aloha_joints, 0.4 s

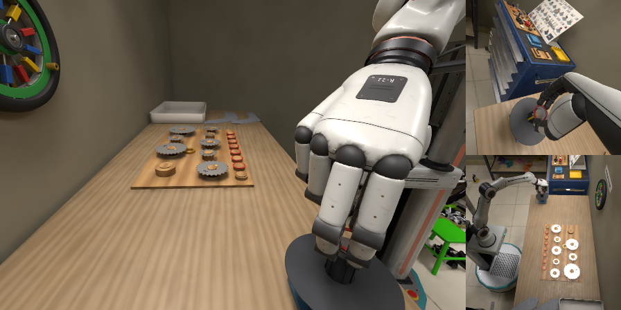R joints -56 28 83 -20 38 6, 468 611 139, 0 0 -100, 68 73 0, 35, tips 22 37 176, 34 93 178, 9 94 177, -15 61 80, -31 59 72. Torso joints 476. Base. Camera 611 808 319, 1 -92 -39, -100 -3 3
[-0.982, 0.484, 1.453, -0.348, 0.658, 0.108, 0.25, 0.022, 0.037, 0.176, 0.034, 0.093, 0.178, 0.009, 0.094, 0.177, -0.015, 0.061, 0.080, -0.031, 0.059, 0.072, 0.476, 0.000, 0.000, 0.000]

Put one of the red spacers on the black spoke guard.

[-0.980, 0.485, 1.462, -0.344, 0.644, 0.112, 0.15, 0.023, 0.044, 0.175, 0.033, 0.089, 0.177, 0.009, 0.091, 0.176, -0.015, 0.062, 0.079, -0.031, 0.059, 0.072, 0.476, 0.000, 0.000, 0.000]
